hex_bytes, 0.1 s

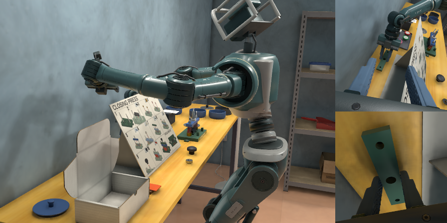R -182 516 1638, -11 94 -32, 95 0 -32, 30. L -212 232 1369, 12 42 90, 99 1 -13, 48. Base. Camera 544, 1 22 97, 100 -3 0

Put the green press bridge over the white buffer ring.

84B8317728167D9814FFC80080080080080080090F800800800
